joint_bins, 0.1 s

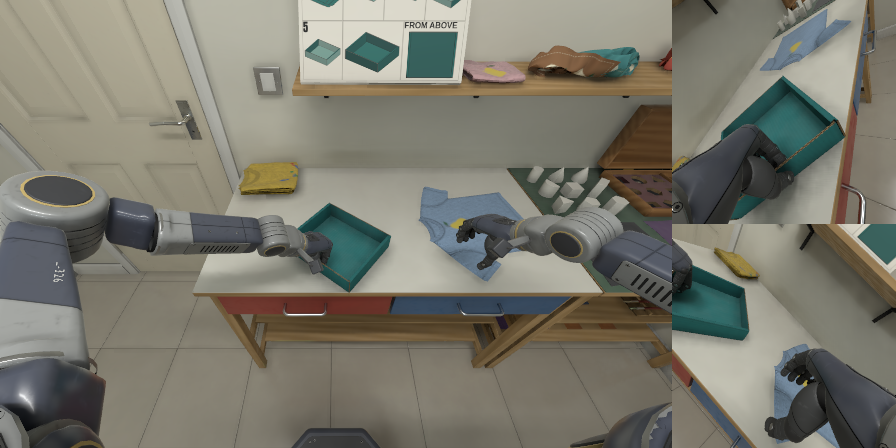R joints 80 89 -100 104 76 -39 15, 500 -322 953, 9 2 -100, 96 26 9, 62, tips 15 8 124, 21 85 125, 4 85 125, -12 86 121, -28 88 109. L joints 24 90 -125 82 73 -21 32, 542 42 835, 0 0 -100, -73 68 0, 0, tips 14 -39 124, 17 -52 126, 4 -52 125, -12 -51 121, -28 -49 109. Torso joints 582. Base. Head 0 46. Camera 114 -2 1444, 70 0 -72, 0 -100 0

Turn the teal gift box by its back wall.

128 128 128 128 128 128 128 165 128 128 128 128 128 128 128 128 128 128 128 128 128 128 128 129 125 132 131 112 119 146 0 128 128 128 128 128 128 128 128 128 128 128 128 128 128 128 128 128 128 128 128 128
